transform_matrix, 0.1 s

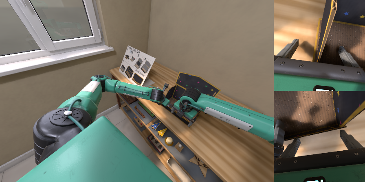R 535 45 825, 15 -5 -99, -24 -97 1, 109. L 619 193 800, 66 -10 -74, -18 -98 -3, 110. Base. Camera 115 55 1343, 56 48 -68, 65 -76 0
right matrix: 0.961 -0.236 0.145 0.535 -0.231 -0.972 -0.049 0.045 0.153 0.013 -0.988 0.825; gripper: 0.109
left matrix: 0.728 -0.183 0.660 0.619 -0.158 -0.983 -0.098 0.193 0.667 -0.033 -0.745 0.800; gripper: 0.110
base: 0.000 0.000 0.000

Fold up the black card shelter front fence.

right matrix: 0.949 -0.269 0.166 0.543 -0.264 -0.963 -0.051 0.043 0.174 0.004 -0.985 0.826; gripper: 0.110
left matrix: 0.745 -0.206 0.634 0.613 -0.208 -0.975 -0.073 0.194 0.634 -0.078 -0.770 0.786
